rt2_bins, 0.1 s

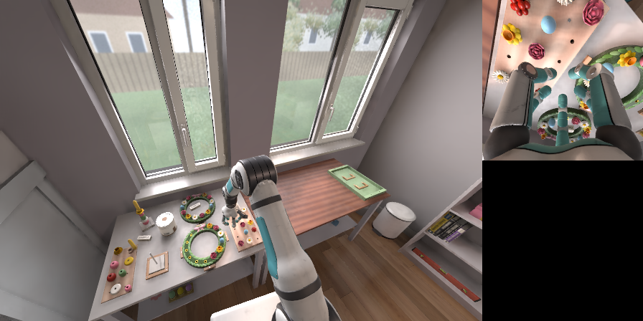R 607 63 106, 0 0 -100, 26 97 0, 42, tips 0 -29 146, 28 -9 146, 17 24 146, -17 23 146, -28 -9 146. Camera 28 164 965, 79 -22 -58, -26 -96 0

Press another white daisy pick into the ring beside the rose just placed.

0 142 115 128 128 128 120 187 128 128 128 128 128 128 128 128 128 128 128 128 128 128 128
